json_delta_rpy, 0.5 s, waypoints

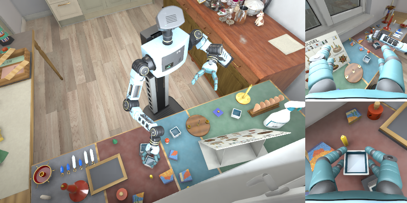R 525 -515 70, 37 -60 -71, -85 -53 -1, 40, tips 19 -28 131, 19 28 131, -19 35 132, -19 -35 132. L 437 -31 404, 48 -77 -43, -86 -51 -5, 112, tips 19 66 131, 19 -66 131, -19 -66 131, -19 66 131. Base. Camera 818 -600 1233, -47 27 -84, 58 81 -7

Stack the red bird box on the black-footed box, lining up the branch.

{"right": {"position": {"x": -9.8, "y": 49.1, "z": 36.5}, "rotation": {"roll": 0.0, "pitch": 0.1, "yaw": 24.5}, "grip": 0.36, "thumb": {"thumb_x": 0.0, "thumb_y": -0.4, "thumb_z": 0.4}, "index": {"index_x": 0.0, "index_y": 0.7, "index_z": 0.3}, "middle": {"middle_x": 0.0, "middle_y": -20.6, "middle_z": -4.0}, "ring": {"ring_x": 0.0, "ring_y": 20.8, "ring_z": -3.9}}, "left": {"position": {"x": -0.2, "y": 0.1, "z": 0.1}, "rotation": {"roll": 0.0, "pitch": -0.1, "yaw": 0.0}}}
